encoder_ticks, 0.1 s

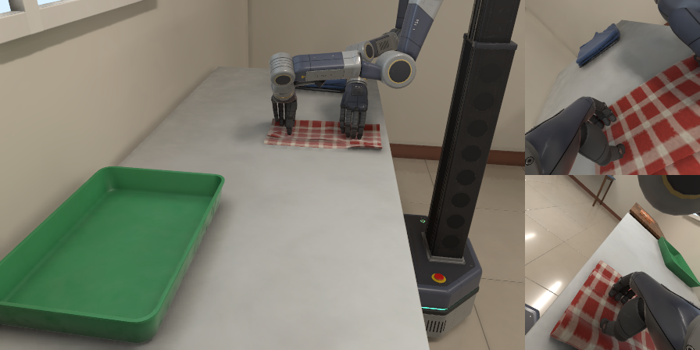R joints -53 14 -6 75 23 -56 -35, 258 210 17, 0 3 -100, 4 100 3, 42, tips 15 19 124, 21 76 125, 4 76 125, -12 77 121, -28 79 110. L joints 25 26 -16 62 44 -93 -98, 462 205 18, -3 -1 -100, -5 100 -1, 43, tips 15 -18 125, 21 -76 125, 4 -77 125, -13 -77 122, -28 -79 110. Torso joints 660. Base. Camera 341 1494 531, 14 -87 -47, -99 -16 0
1442,2208,1978,2906,2304,1407,1648,42,15,19,124,21,76,125,4,76,125,-12,77,121,-28,79,110,2337,2342,1865,2749,2545,984,938,43,15,-18,125,21,-76,125,4,-77,125,-13,-77,122,-28,-79,110,660,0,0,2048

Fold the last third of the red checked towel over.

1439,2217,1976,2893,2303,1412,1651,60,15,8,124,21,84,125,4,85,125,-12,81,121,-28,83,109,2343,2346,1867,2743,2545,981,930,56,15,-8,125,21,-80,125,4,-81,125,-13,-81,122,-28,-82,109,660,0,0,2048
